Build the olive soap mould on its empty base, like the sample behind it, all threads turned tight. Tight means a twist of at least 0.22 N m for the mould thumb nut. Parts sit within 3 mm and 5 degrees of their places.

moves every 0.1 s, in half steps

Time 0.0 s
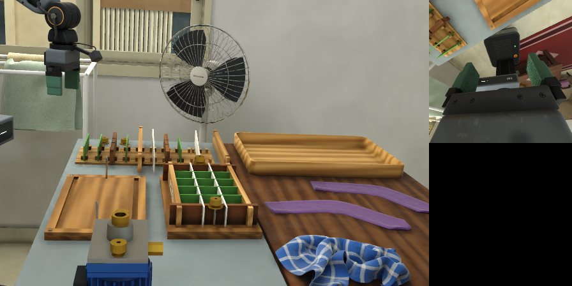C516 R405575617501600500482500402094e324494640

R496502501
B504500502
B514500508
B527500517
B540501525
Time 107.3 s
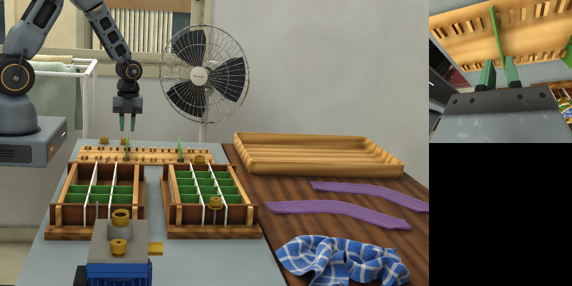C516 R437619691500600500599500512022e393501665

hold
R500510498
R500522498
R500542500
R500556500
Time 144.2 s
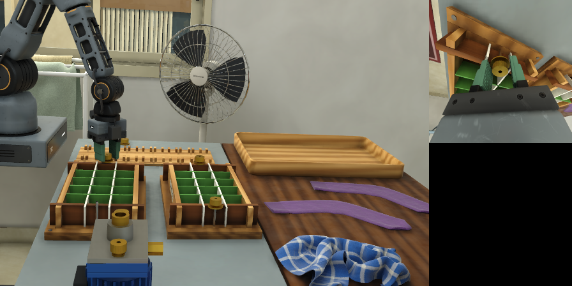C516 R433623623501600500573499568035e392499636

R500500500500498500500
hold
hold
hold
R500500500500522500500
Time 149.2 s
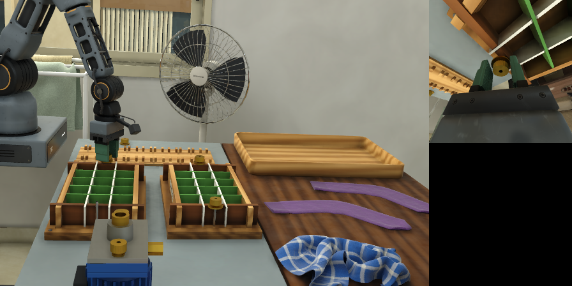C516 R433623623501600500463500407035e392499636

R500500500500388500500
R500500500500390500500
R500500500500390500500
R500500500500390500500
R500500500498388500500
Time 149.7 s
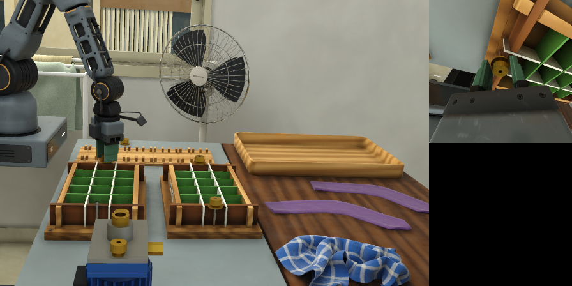C516 R433623623501600500569500428035e392499636

R500500500498390500500
R500500500500388500500
R500500500500390500500
R500500500500388500500
R500500500500388500500
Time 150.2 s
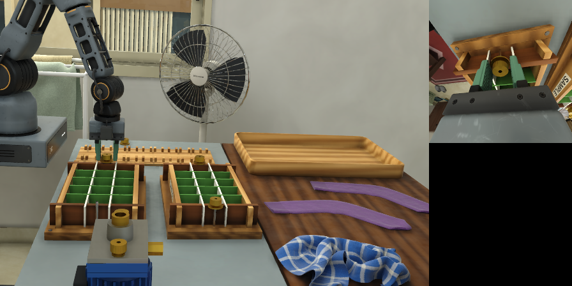C516 R433623623501600500597499524035e392499636

R500500500500390500500
R500500500498394500485
R500500500498412500500
R500500500500436500500
R500500500500466500500
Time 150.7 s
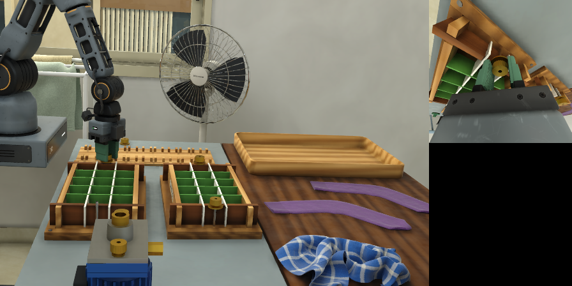C516 R433623623501600500552500585027e392499636

hold
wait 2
R500500500500500500492
hold
hold
R500500500500524500500
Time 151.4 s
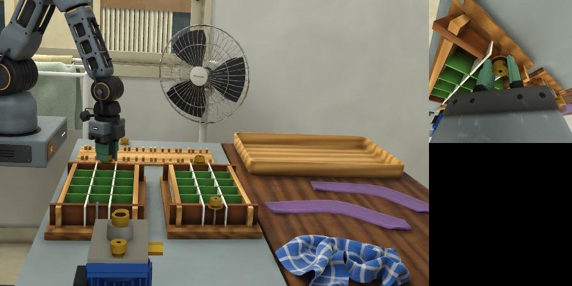C516 R433623623501600500552500586026e392499636

R500500500500550500500
R500500500500578500500
R500500500500600500500
R500500500502610500500
R500500500502610500500
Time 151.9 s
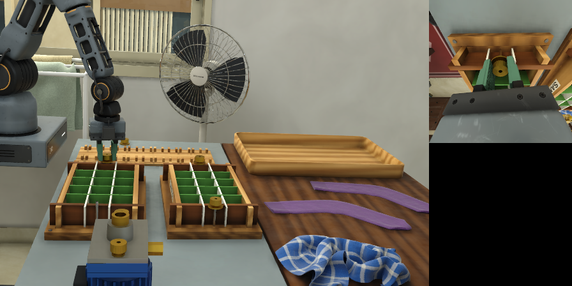C516 R433623623501600500598499519026e392499636

R502500500500610500500
R502500500500612500500
R502500500500612500500
R502498500500612500500
R502498500500612500504
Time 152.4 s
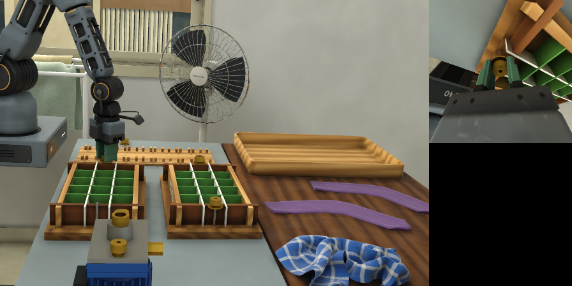C516 R433623623501600500574499432025e392499636

R502498500500612500500
R502498500500610500500
R502498500500612500500
R502498500500610500500
R502498500500610500500
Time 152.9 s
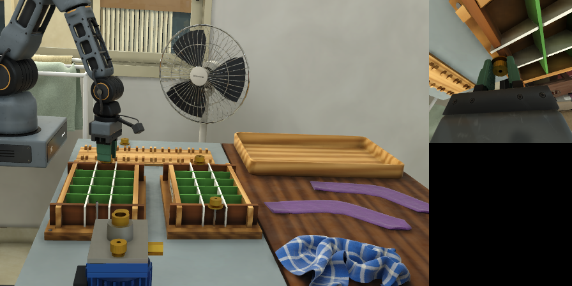C516 R433623623501600500469500405025e392499636

R502498500500612500500
R502498500500610500500
R502498500500612500500
R502498500500610500500
R502498500500612500500
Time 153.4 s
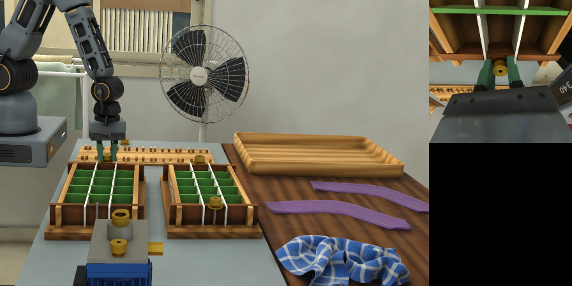C516 R433623623501600500402501479025e392499636

R502498500500612498500
R500498500500612498500
R500498500500612498500
R500498500500612500500
R500498500500610500500
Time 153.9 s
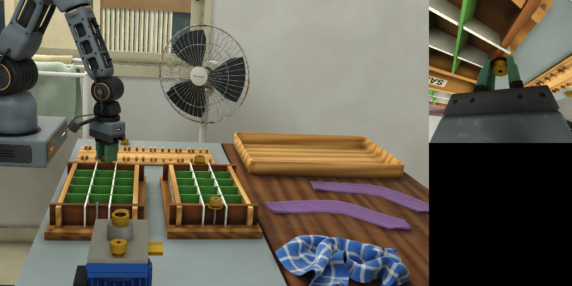C516 R433623623501600500425501567025e392499636

R500498500500610498500
R500498500500608498510
R500498500500590500500
R500498500500558500500
R500498500500512500500
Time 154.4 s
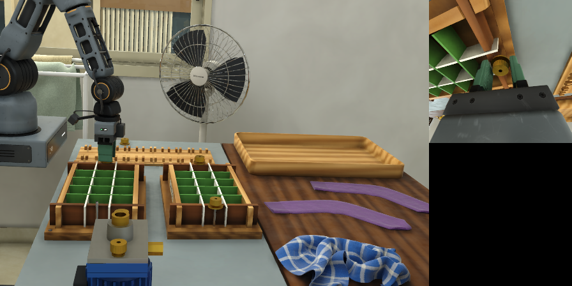C516 R433623623501600500502500600035e392499636

R500500500500464500500
R500500500500424500500
R500500500500400500500
R500500500500392500500
R500500500500390500500
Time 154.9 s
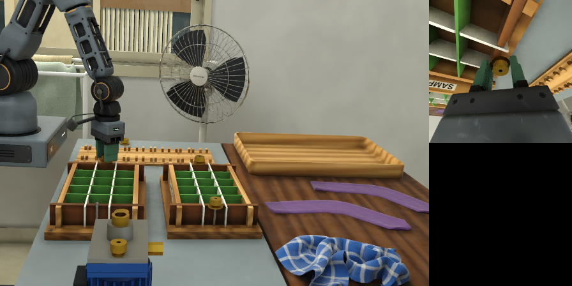C516 R433623623501600500430501571035e392499636

R500500500500390500500
R500500500500388500500
R500500500500388500500
R500500500500388500500
R500500500500390500500
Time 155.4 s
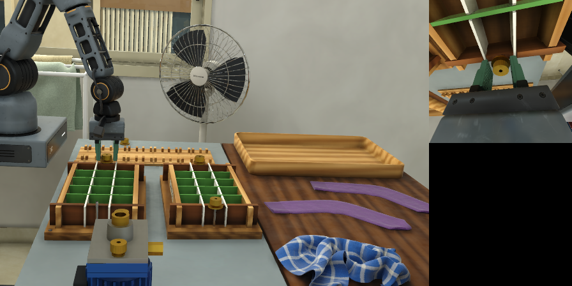C516 R433623623501600500403501475035e392499636

R500500500500388500500
R500500500500388500500
R500500500498388500500
R500500500498390500500
R500500500500388500500
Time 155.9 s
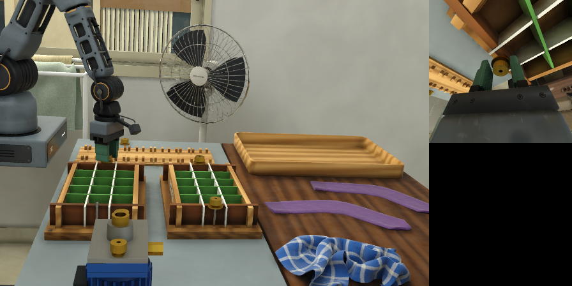C516 R433623623501600500473500404035e392499636

R500500500500390500500
R500500500500390500500
R500500500500388500500
R500500500498388500500
R500500500498390500500
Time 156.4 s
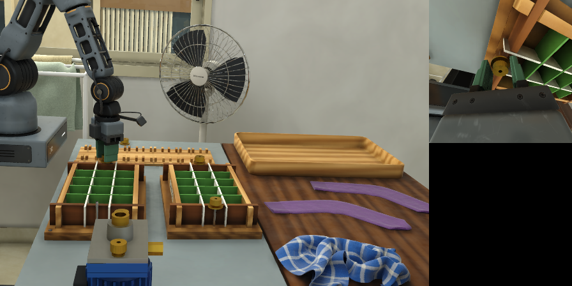C516 R433623623501600500570499428035e392499636

R500498500500390500500
R500498500500390500500
R500500500500388500500
R500500500500390500500
R500500500500388500500
